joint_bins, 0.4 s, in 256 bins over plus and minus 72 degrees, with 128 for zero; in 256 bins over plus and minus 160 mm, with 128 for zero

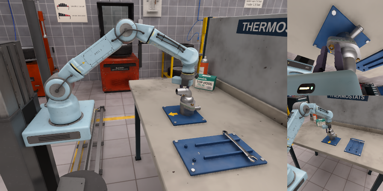R joints -2 48 -13 71 -9 73 100, 686 -47 98, 0 1 -100, 74 -67 0, 20. Torso joints 497. Base. Camera 312 -816 440, 17 90 -39, 98 -19 0

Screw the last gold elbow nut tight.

136 128 145 127 113 128 65 72 128 128 128 128
